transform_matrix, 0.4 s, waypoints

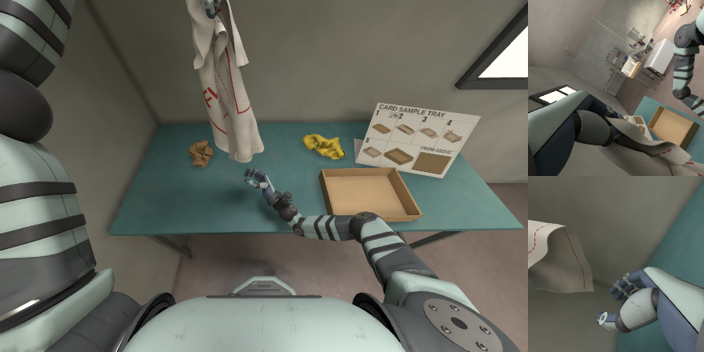R 510 59 996, 9 89 45, 99 -2 -16, 32, tips 13 17 105, 18 62 105, 3 62 105, -11 62 102. L 491 83 1470, 4 -38 -92, 20 91 -37, 0, tips 11 -38 103, 18 -40 105, 3 -39 106, -10 -38 103. Base. Head 0 55. Camera 127 0 1547, 57 0 -82, 0 -100 0
right matrix: 0.140 0.986 0.089 0.510 -0.457 -0.015 0.889 0.059 0.878 -0.165 0.449 0.996; gripper: 0.032; thumb: 0.013 0.017 0.105; index: 0.018 0.062 0.105; middle: 0.003 0.062 0.105; ring: -0.011 0.062 0.102
left matrix: -0.979 0.202 0.040 0.491 0.172 0.908 -0.382 0.083 -0.114 -0.367 -0.923 1.470; gripper: 0.000; thumb: 0.011 -0.038 0.103; index: 0.018 -0.040 0.105; middle: 0.003 -0.039 0.106; ring: -0.010 -0.038 0.103
base: 0.000 0.000 0.000
head: 0.000 0.959

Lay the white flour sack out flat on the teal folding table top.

right matrix: 0.508 0.848 -0.151 0.545 -0.479 0.424 0.768 0.093 0.716 -0.318 0.622 1.003; gripper: 0.031; thumb: 0.013 0.018 0.104; index: 0.018 0.062 0.106
left matrix: -0.978 0.204 0.041 0.491 0.173 0.907 -0.383 0.084 -0.115 -0.368 -0.923 1.471; thumb: 0.020 -0.073 0.076; index: 0.014 -0.014 0.088; middle: 0.005 -0.025 0.097
